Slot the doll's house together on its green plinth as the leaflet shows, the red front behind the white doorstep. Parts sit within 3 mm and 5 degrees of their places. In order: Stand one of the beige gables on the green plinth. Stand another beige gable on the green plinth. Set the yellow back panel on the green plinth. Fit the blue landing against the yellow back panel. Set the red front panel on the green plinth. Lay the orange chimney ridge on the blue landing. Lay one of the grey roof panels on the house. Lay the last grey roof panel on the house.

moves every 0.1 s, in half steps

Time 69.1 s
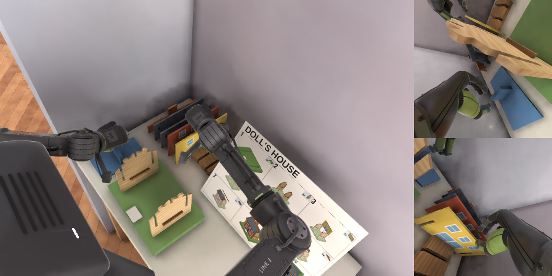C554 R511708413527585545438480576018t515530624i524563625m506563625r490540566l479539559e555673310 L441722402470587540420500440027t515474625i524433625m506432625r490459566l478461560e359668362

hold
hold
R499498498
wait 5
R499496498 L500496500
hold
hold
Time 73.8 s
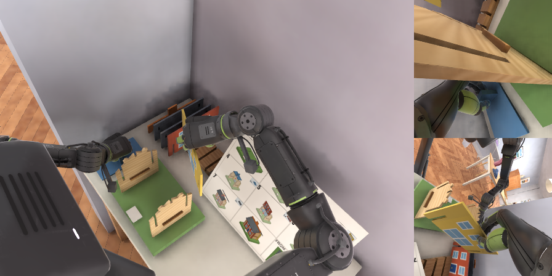C554 R502679374479588544405492471001t515539624i524555625m506556624r490543556l478542551e568658300 L443737402471587540420501440009t515465625i524442625m506441625r490459566l478461559e362674361

R452468460499452504500e476496537 Lt501482494i499508498m500504497
R441472476499454504500e466494550 Lt501484495r500500497l501499497
R443478487499462504500 L500494500t501485495r500500497
R457488491499474502500 L499484498r500500497l500500498
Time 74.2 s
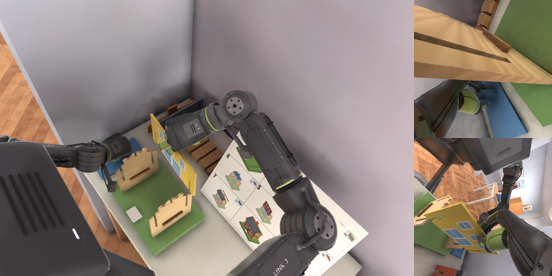C554 R490674369464587534418489443001t515539624i524555625m506556624r490543556l478542551e562657309 L442736402472587540420501440007t515463625i525442626m507441625r490459562l479460556e362674361

R475498494499484502500i498493497 L499474498r500500497l500500498
R491506495 L501472498
R499508496 L503470497t502486495i498508497m499506497r500499497l500499498
L503466497
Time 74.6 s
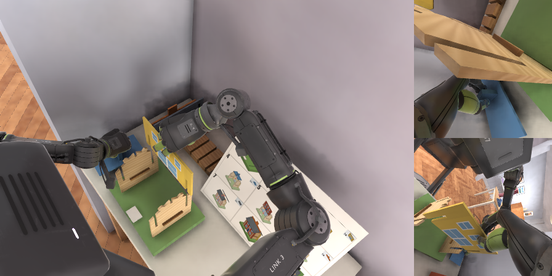C554 R487675369462587532421488439001t515539624i523555625m506556624r490543556l478542551e560658311 L442731402472587540420501440007t515463625i524442626m506441625r490459559l479459553e361672361

L502472499
L500486500r500499498l500499498
hold
hold
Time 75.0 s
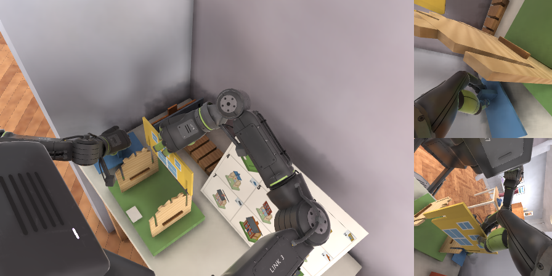C554 R487675369462587532421488440001t515539624i523554625m506556624r490543556l478542551e560658311 L442728402471587540420501440007t515464624i524442625m506441625r490458556l478458551e361670362

Lt503486496r499499499
hold
hold
R503502497
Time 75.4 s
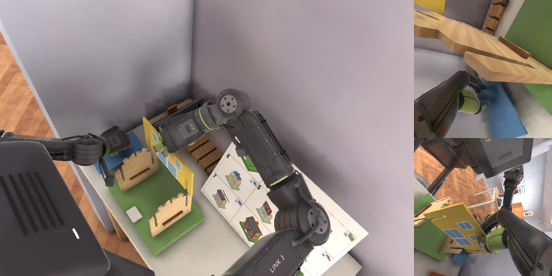C554 R487675369462587532421488440001t515539624i523554625m506556624r490543556l478542551e560658311 L442728402471587540420501440007t515464625i524442625m506441625r490457556l478458551e361670362

R506508495502502501500
R506512495503502503500
R504512495 L501496496
R503514497
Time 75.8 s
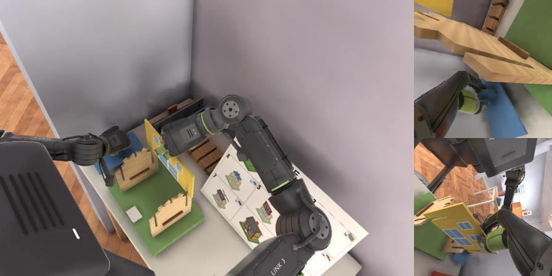C554 R488678368461586534421488440001t515539624i523554625m506556624r490543556l478542551e561660309 L442728402471587540420501440007t515464625i524442625m506441625r490457556l478458551e361670362

R501518496
R501522496
R501520498
R501512498
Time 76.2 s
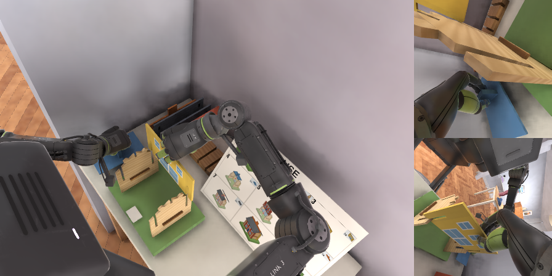C554 R488683368461586534421488440001t515539624i523554625m506556624r490543556l478542551e561663308 L442728402471587540420501440007t515464625i524442625m506441625r490457556l478458551e361670362

hold
hold
hold
hold
R501506498
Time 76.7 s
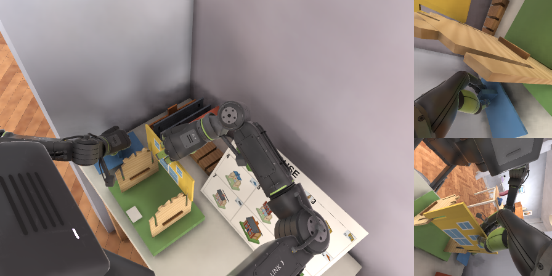C554 R488683368461586534421488440001t515539624i523554625m506556624r490543556l478542551e561663308 L442728402471587540420501440007t515464625i524442625m506441625r490457556l478458551e361670362

R499516496499502502500 Li498509497m500505498
R499530496
R501540496e500514492
R501534496
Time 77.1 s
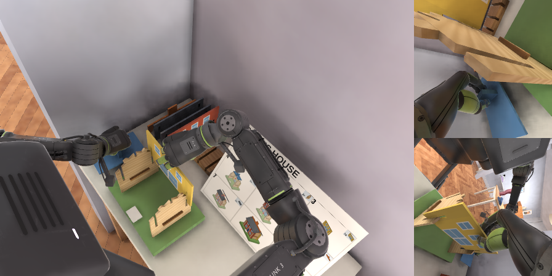C554 R488691368461586534420487441001t515539624i523554625m506556624r490543556l478542551e561666307 L442728402471587540420501440007t515464625i524442626m507441625r490457556l478458551e361670362

R501522498
R499516498
R497512497
R495506494
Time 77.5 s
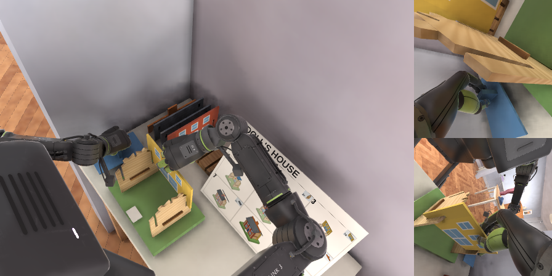C554 R488695368461586534420487441001t515539624i523554625m506556624r490543556l478542551e561668306 L442728402471587540420501440007t515464625i524442626m507441625r490457556l478458551e361670362

R494502492
R498504493
R501508498
R502512499
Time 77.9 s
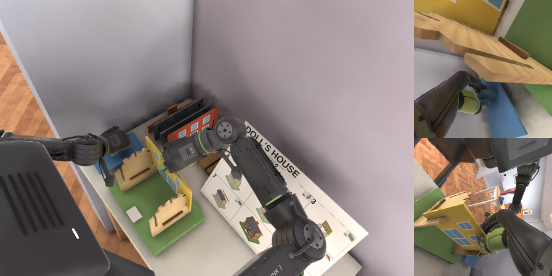C554 R488697368461586534420487441001t515539624i523554625m506556624r490543556l478542551e561669306 L442728402471587540420501440007t515464625i524442626m507441625r490457556l478458551e361670362

R501512498
hold
hold
hold
hold
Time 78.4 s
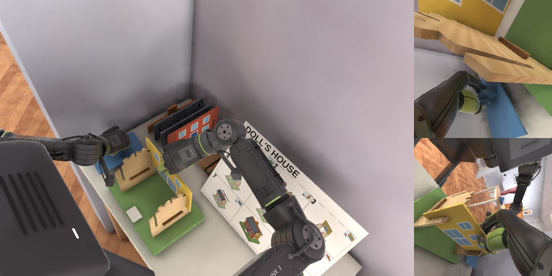C554 R488698368461586534420487441001t515539624i523554625m506556624r490543556l478542551e560670305 L442728402471587540420501440007t515464625i524442626m507441625r490457556l478458551e361670362

hold
R501506498
R501518498
R501532498
R501544496
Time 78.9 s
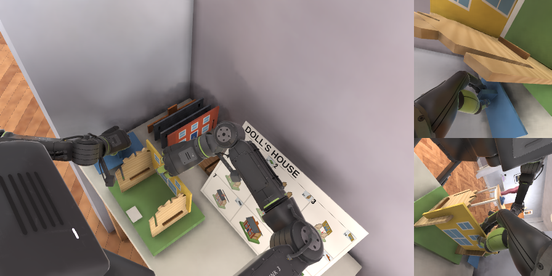C554 R488703368461586534420487441001t515539624i523554625m506556624r490543556l478542551e560672305 L442728402471587540420501440007t515464625i524442626m507441625r490457556l478458551e361670362

R501548496502500501500
R501544498
R501530498
R501516498
